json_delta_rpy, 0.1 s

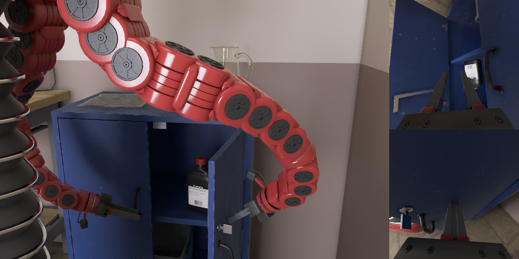R 506 -117 646, -11 74 -66, 99 10 -5, 0. L 363 210 573, 83 -37 -42, 39 92 -5, 33. Camera -174 -748 1187, 62 73 -27, 76 -65 -1

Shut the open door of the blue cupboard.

{"right": {"position": {"x": -6.7, "y": 16.3, "z": -0.2}, "rotation": {"roll": 0.9, "pitch": 0.1, "yaw": 0.3}}, "left": {"position": {"x": 0.0, "y": -0.1, "z": 0.0}}}
